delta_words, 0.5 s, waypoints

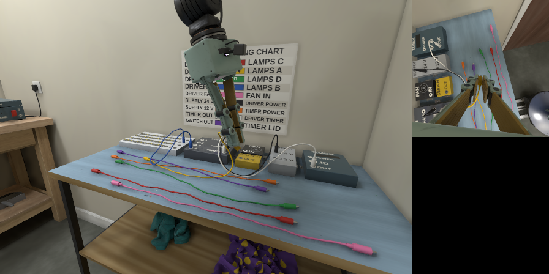R 79 145 488, 29 95 -9, -66 13 -74, 12. Camera 1155, 0 29 96, 100 0 0

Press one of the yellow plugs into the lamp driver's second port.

R left 84 up 38 away 103 tipaway 13 cw 2 tipleft 15 close 12
